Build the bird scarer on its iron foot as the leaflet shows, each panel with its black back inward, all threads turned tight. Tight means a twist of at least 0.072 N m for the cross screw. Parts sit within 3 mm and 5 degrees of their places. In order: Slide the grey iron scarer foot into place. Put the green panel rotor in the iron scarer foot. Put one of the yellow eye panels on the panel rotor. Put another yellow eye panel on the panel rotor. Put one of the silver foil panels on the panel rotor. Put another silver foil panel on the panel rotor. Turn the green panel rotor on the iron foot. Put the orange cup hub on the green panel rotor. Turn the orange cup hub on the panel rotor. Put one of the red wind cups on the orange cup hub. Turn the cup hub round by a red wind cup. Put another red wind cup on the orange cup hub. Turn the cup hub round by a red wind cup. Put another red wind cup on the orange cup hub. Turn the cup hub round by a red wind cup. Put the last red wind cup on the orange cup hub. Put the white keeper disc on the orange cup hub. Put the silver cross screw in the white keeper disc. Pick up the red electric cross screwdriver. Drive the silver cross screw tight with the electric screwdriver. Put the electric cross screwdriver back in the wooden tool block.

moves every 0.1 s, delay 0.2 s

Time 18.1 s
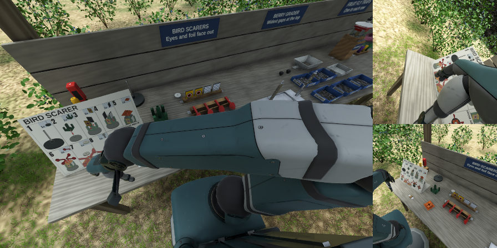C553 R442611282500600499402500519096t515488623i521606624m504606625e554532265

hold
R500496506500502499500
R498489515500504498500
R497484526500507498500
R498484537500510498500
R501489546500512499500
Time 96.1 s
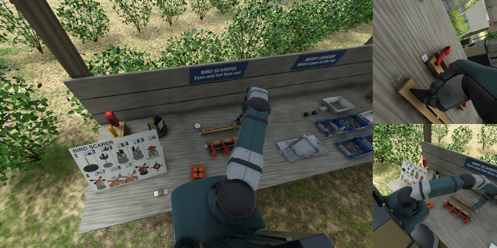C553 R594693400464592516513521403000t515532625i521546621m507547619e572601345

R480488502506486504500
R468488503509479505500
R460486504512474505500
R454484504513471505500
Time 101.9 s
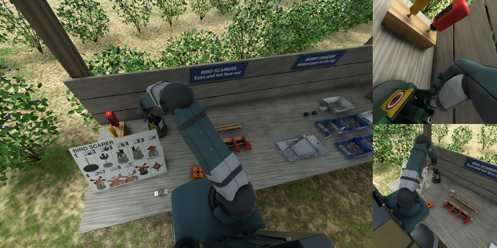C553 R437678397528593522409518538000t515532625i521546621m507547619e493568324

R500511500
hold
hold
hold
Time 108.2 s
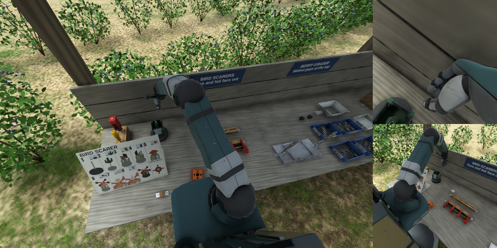C553 R451672415490597477478521595015t515527624i521557625m504557625e502572333

R500480500e500480500
R501481500e500480500
R501480500e500480500
R500480500e500480500
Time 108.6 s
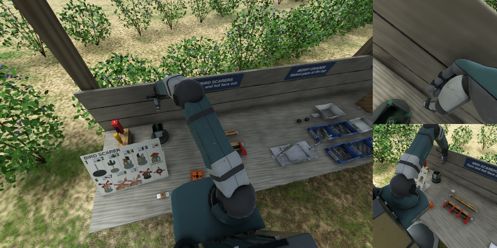C553 R451672415490597477478521595015t515527624i521557625m504557625e502572333

R500480500e500480500
R500480500e500480500
R500480500e500480500
R500479500e500480500
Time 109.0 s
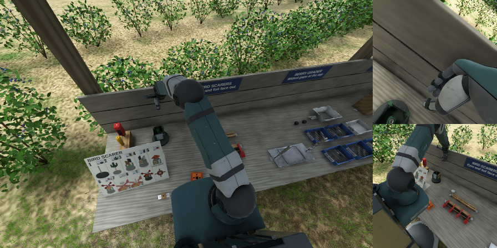C553 R451672415490597477478521595015t515527624i521557625m504557625e502572333

R500479500e500480500
R500481500e500480500
R501481500e500480501
R501482500e500481501
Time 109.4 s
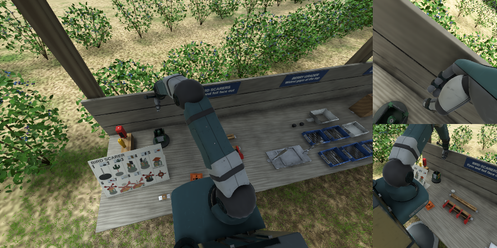C553 R451672415490597477478521595015t515527624i521557625m504557625e502572333

R500486500e499483502
R500492500
hold
hold
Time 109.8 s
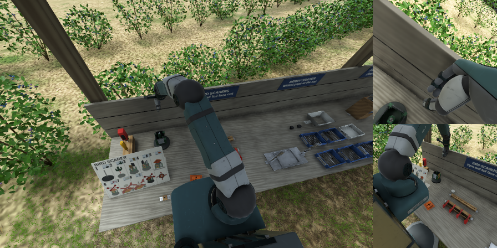C553 R451674415490597477478521595015t515527624i521557625m504557625e502573333

hold
hold
hold
R507507490t500496500i500513500m500514500
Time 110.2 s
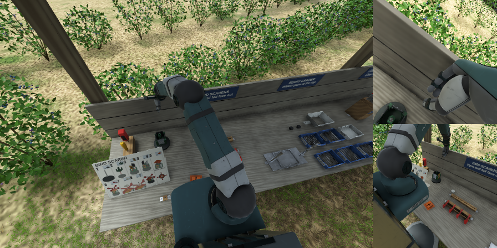C553 R451674415490597477478521595015t515527624i521557625m504557625e502573333

R514516480501500500500t500484500i500525500m500523500
R521524470501501501500t500475500i500531500m500527500
R525528463502501501500i500523500m500521500
R528533459502501501500m500514500
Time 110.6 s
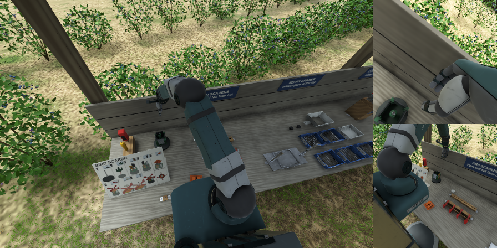C553 R455678409490597478478520596042t515518625i521575626m504574626e503570332

R529534457
R530534456501501501500
R530534456502501501500
R530534456502502501500
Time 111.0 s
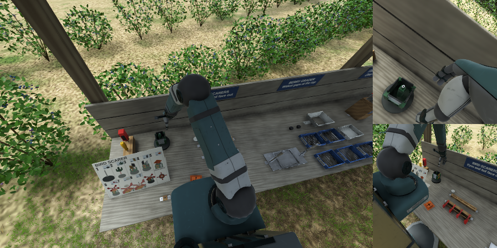C553 R466692392488597480479517596075t515502624i521592626m504592626e506565330

R530534456501502501500
R530534456502502501500
R530533456502502501500
R531533455502502501500
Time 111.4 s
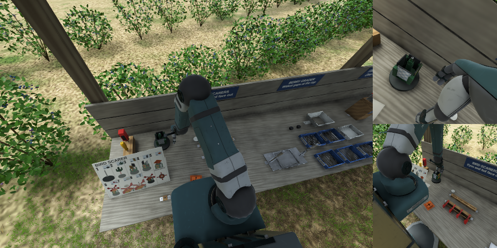C553 R479707373486598484482513597076t515501624i521592626m504592626e506567331

R531532456502502501500
R531532456502503501500
R531533456503503501500
R530533455503503501500
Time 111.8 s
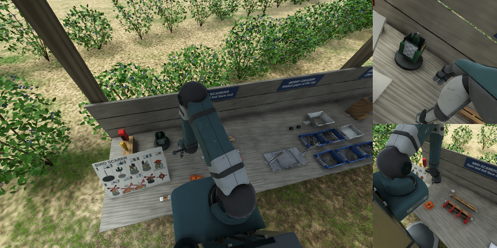C553 R492721354484598488485510598076t515501624i521592626m504592626e506577338

R530533455503504501500
R531533456503505501500
R530533457503505501500
R528531459503506501500
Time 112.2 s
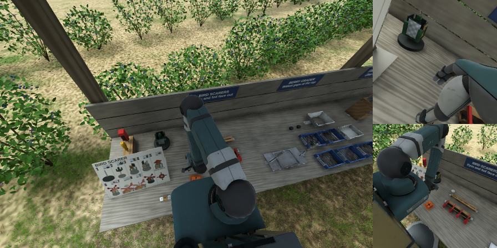C553 R504735335481598493490505599076t515501624i521592626m504592626e506599346

R525528463503506501500
R520523471502505501500
R514517480501504500500
R507509490501502500500
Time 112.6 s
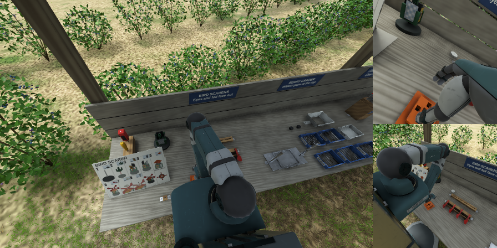C553 R516747319479598498498501600076t515501624i521592626m504592626e512628349

hold
hold
hold
R500509501
